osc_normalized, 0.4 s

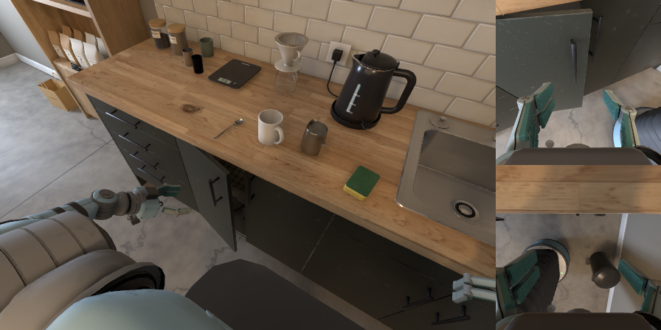R 429 -354 900, 0 0 -100, 0 -100 0, 120. L 317 443 817, 71 -31 -64, -40 -92 0, 80. Camera 86 41 1482, 55 34 -76, 53 -85 0

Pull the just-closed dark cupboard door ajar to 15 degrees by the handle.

done
